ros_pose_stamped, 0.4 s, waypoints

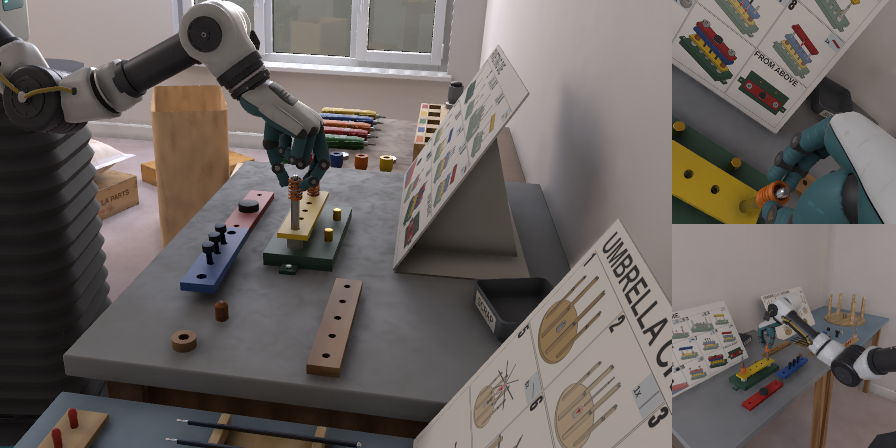R 632 -431 924, 0 0 -100, 99 -17 0, 14, tips 16 33 124, 23 61 125, 7 62 125, -10 42 56, -22 42 51. Base. Camera 675 -1300 1232, 2 92 -40, 100 -1 3
pose: {position: {x: 0.6317, y: -0.4314, z: 0.9238}, orientation: {x: -0.765, y: -0.645, z: -0.001, w: 0.001}}
gripper: {position: 0.0137}
thumb: {thumb_x: 0.0156, thumb_y: 0.0328, thumb_z: 0.1237}
index: {index_x: 0.0233, index_y: 0.0614, index_z: 0.1248}
middle: {middle_x: 0.0067, middle_y: 0.0617, middle_z: 0.1248}
ring: {ring_x: -0.0104, ring_y: 0.0422, ring_z: 0.0560}
little: {little_x: -0.0219, little_y: 0.0415, little_z: 0.0511}
base: {forward: 0.0000, left: 0.0000, turn_left: 0.000}

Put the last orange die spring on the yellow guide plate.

pose: {position: {x: 0.6311, y: -0.4316, z: 0.8810}, orientation: {x: -0.765, y: -0.645, z: -0.001, w: 0.002}}
gripper: {position: 0.0002}
thumb: {thumb_x: 0.0150, thumb_y: 0.0369, thumb_z: 0.1227}
index: {index_x: 0.0233, index_y: 0.0594, index_z: 0.1243}
middle: {middle_x: 0.0062, middle_y: 0.0593, middle_z: 0.1243}
ring: {ring_x: -0.0106, ring_y: 0.0424, ring_z: 0.0557}
little: {little_x: -0.0215, little_y: 0.0415, little_z: 0.0511}
base: {forward: 0.0000, left: 0.0002, turn_left: 0.000}
